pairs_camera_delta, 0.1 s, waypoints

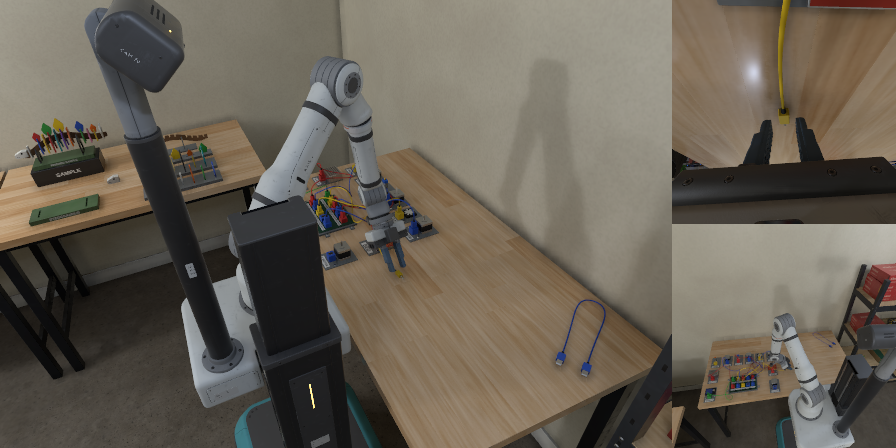R 177 121 1289, 33 94 8, 88 -33 34, 27. Base. Camera 910, -7 -80 -60

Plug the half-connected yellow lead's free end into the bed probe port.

position x=+1 y=+10 z=+9 rotation rx=-0.4 ry=+0.3 rz=-0.1 | base forward=+0 left=+0 turn_left=+0.0
